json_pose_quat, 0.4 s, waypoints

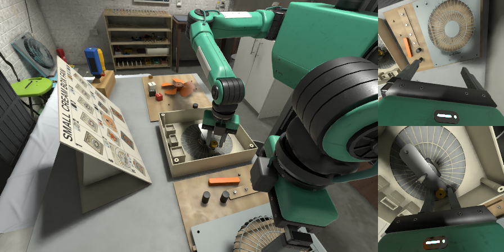R 568 75 855, 0 0 -100, -80 60 0, 35. L 687 351 1015, 0 1 -100, 57 82 1, 110. Base. Camera 874 393 1302, -39 -64 -66, -89 45 8
{"right": {"position": [0.568, 0.075, 0.855], "rotation": [0.001, 0.449, -0.894, 0.001], "gripper": 0.035}, "left": {"position": [0.687, 0.351, 1.015], "rotation": [0.002, -0.298, -0.954, -0.004], "gripper": 0.110}, "base": [0.000, 0.000, 0.000]}

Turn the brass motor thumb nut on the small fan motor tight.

{"right": {"rotation": [0.002, 0.205, -0.979, 0.001], "gripper": 0.021}, "left": {"position": [0.686, 0.351, 1.015], "rotation": [0.002, -0.298, -0.954, -0.005]}}
